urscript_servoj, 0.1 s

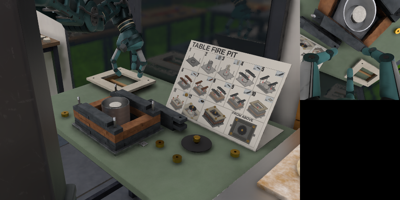R joints 21 54 41 -36 -108 -72, 565 -242 191, 5 2 -100, 72 69 5, 72, tips 0 -45 152, 38 22 153, -38 22 153. Torso joints 826. Base. Camera -540 -225 603, 90 -7 -44, -9 -100 -2
servoj([0.3610, 0.9417, 0.7154, -0.6200, -1.8897, -1.2526])
rq_move(130)
set_thumb([0.000, -0.045, 0.152])
set_index([0.038, 0.022, 0.153])
set_middle([-0.038, 0.022, 0.153])
set_torso([0.826])
set_base([0.000, 0.000, 0.0000])

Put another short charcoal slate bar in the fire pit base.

servoj([0.4414, 0.8266, 0.9505, -0.6907, -1.7516, -1.6919])
set_thumb([0.000, -0.044, 0.153])
set_base([0.000, 0.000, 0.0001])
